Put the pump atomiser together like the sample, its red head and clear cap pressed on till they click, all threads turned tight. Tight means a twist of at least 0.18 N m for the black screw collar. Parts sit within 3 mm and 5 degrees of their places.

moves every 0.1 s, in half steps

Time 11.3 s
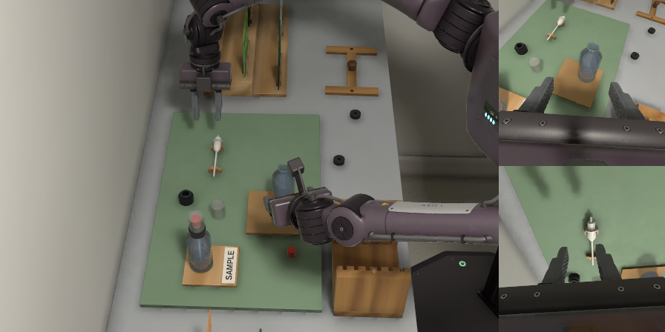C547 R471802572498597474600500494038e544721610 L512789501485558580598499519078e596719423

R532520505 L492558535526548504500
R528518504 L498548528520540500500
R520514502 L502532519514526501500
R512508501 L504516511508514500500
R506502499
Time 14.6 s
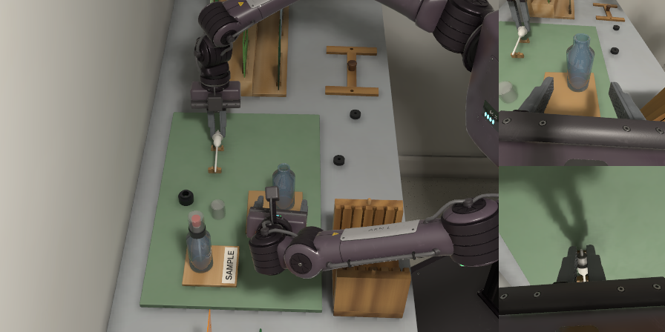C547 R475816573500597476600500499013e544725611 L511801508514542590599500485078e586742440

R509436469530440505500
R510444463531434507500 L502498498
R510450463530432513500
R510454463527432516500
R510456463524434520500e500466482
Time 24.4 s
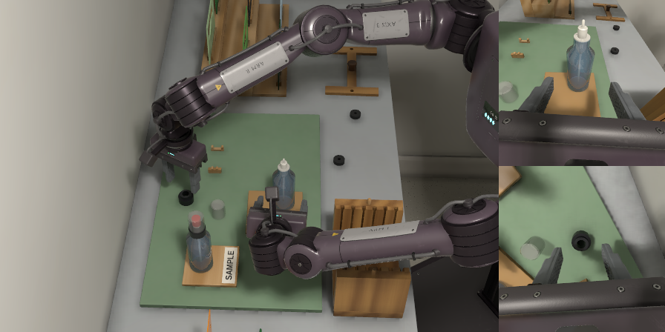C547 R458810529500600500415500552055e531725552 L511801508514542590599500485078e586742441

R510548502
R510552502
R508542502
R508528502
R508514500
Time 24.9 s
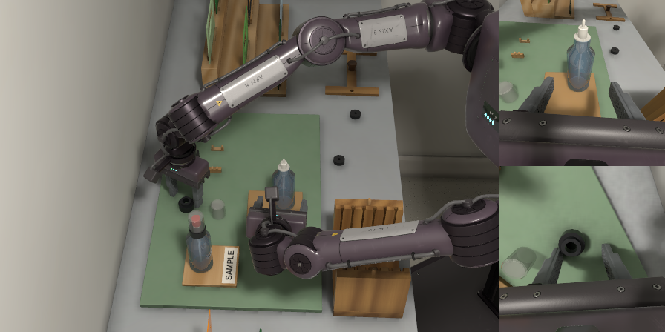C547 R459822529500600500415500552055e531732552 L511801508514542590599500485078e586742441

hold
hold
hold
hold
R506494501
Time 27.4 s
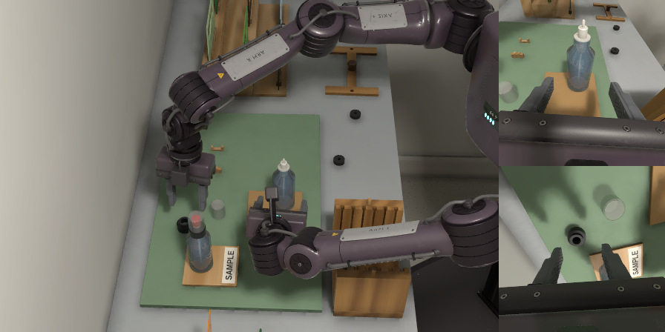C547 R462806511496599486597500475055e530726556 L511801508514542590599500485078e586742440

R486506491498544502500
R498506498500522502500
R504502501500510502500
hold
hold
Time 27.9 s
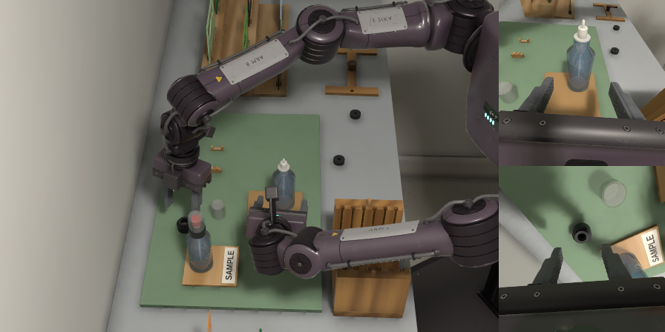C547 R458807510492599486588500453055e530729553 L511801508514542590599500485078e586742441

hold
R508514502
R508532502
R508548502
R506552501500498500500
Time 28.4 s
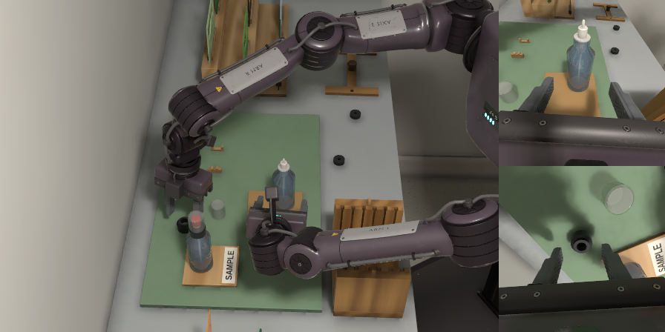C547 R459816510492599486589500454055e530732553 L511801508514542590599500485078e586742441

R506544501
R508528500500500500500
R510512500
R508502502
hold
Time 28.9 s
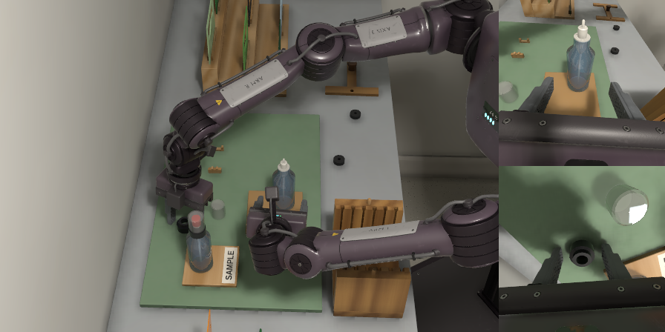C547 R458822510493599486589500454055e531737550 L511801508514542590599500485078e586742440

hold
R508496502500500500460
R508496502500500500460
R508498502500500500460
hold
R510498502500500500461
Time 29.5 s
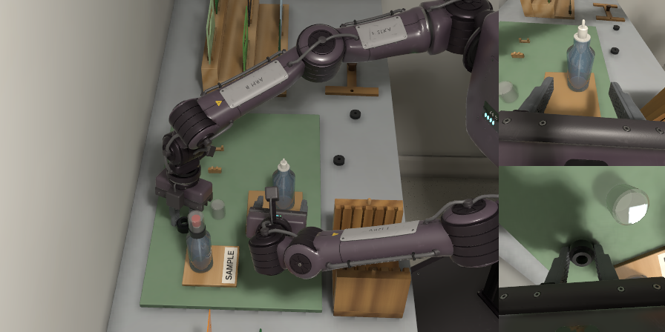C547 R458822509493599486589500454033e531737550 L511801508514542590599500485078e586742441

hold
hold
hold
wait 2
R508482502500498500500 L505502507
R512464501500492500500 L504506517
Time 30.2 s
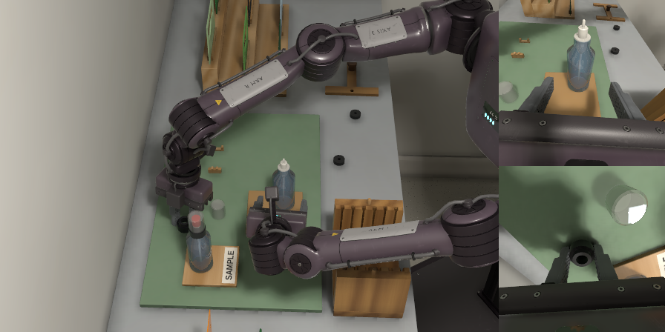C547 R458820509493599486589499455033e531736550 L511801509514542590599500485078e585742441

R534440502500464502500 L507512534
R559422503500434500500 L506518546
R574420508500418500500e500436555 L509520551
R582432508502412500500e506430544 L508518545
R584440510502410498500e511440533 L508516537
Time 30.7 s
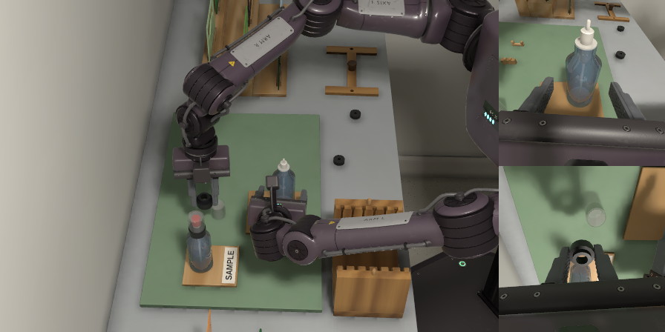C547 R473802511501599484599501513033e530720568 L511806521514542590599500485078e584746448

R583444514500410498500e513448525 L509514533
R582448518500412498500e516448522 L507510524
R582450520502412498500e521442515 L508506518500500500460
R581450524502410498500e522444511 L507502508500500500460
R578452526500410498500e522452513 L504498501500500502460
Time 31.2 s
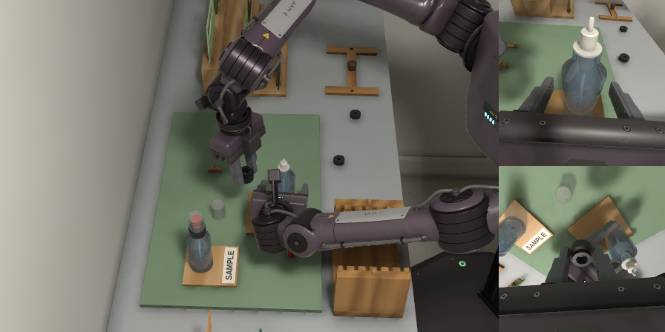C547 R495787516512599492554500584033e536704577 L512809527514542590599500485078e583748451

R574456527500412498500e524456513
R570458528500414498500e529450508 L504498499
R559466528500422498500e530450503 L504498499500500500460
R546474523502434500500e525462499 L504498499500500500460
R528486514502458500500e513480497 L504498499500500500490
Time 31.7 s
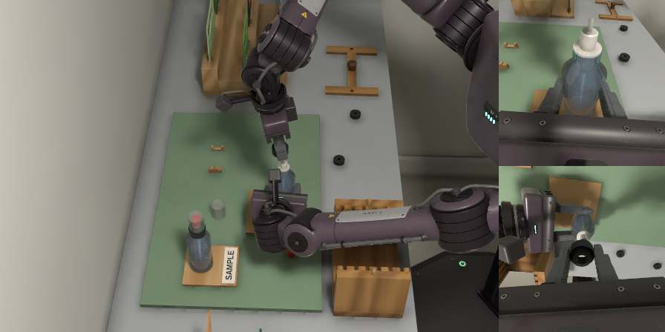C547 R511778523515599503481500598033e544691581 L512809527514543589599500485047e583748451

R513496505500480500500 L504498499500500500490
R504500501500492500500 L502498498500500500490
hold
hold
R504498499500500500500
hold
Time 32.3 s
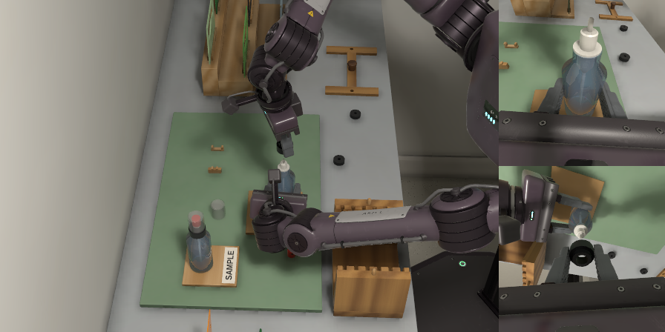C547 R513777524515599505471500596033e545690581 L512809527514543589599500485047e583748451

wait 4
R498498498 L506496499
L508496500
R500498498
hold
hold
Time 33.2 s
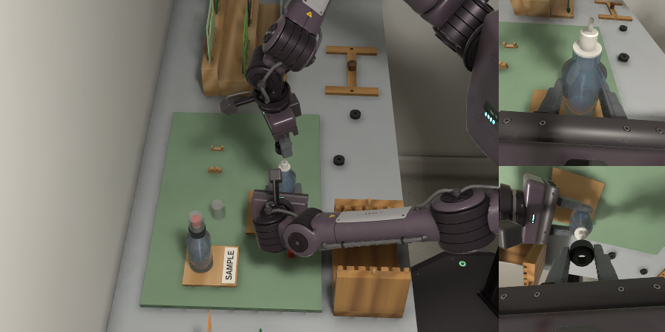C547 R512777524515599505471500596033e545690581 L513809527514543589599500485047e584747451

R506506499
R508516500
R506526499
R504532499
R504532501
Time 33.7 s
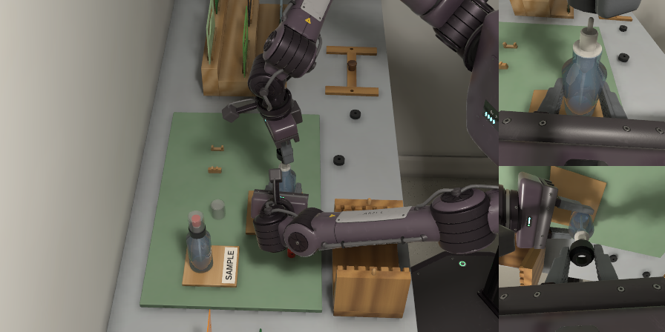C547 R513783524515599505471500596033e543693581 L513809527514543589599500485047e584747451

R504530501
R504526499
R502520498
R502514500
R502510500
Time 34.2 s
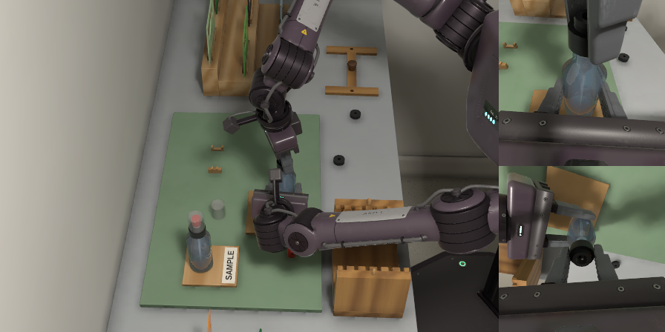C547 R513790524515599505471500596033e541696581 L513809527514543589599500485047e584747451

R504508499
R504506499
hold
R502502500
hold
L504496499
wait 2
R502498498
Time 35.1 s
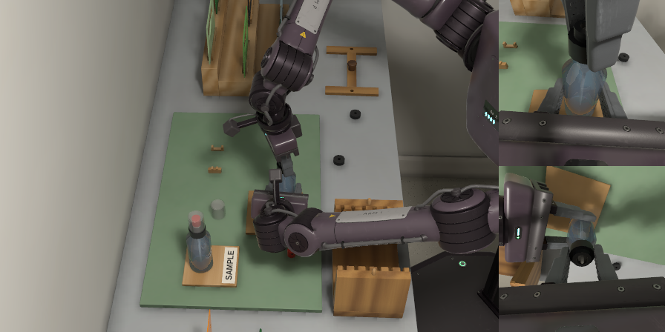C547 R513791524515599504471500596033e540697581 L513809527514543589599500485047e584747451

hold
hold
hold
R504498501500500500515
hold
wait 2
